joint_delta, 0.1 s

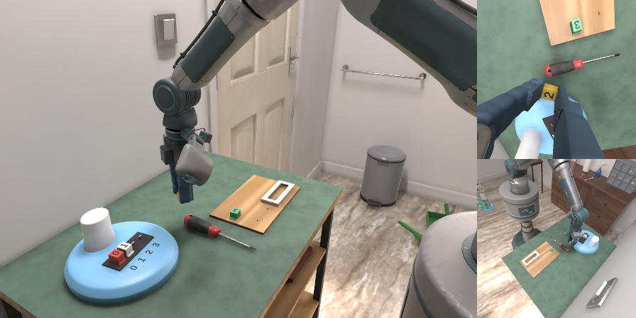R joints -16 52 83 -1 46 -61, 647 172 107, 0 -1 -100, -98 22 0, 23. Torso joints 246. Base. Camera 29 568 551, 67 -61 -43, -67 -74 1

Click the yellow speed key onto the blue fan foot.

R445518463505520378477 B500500500
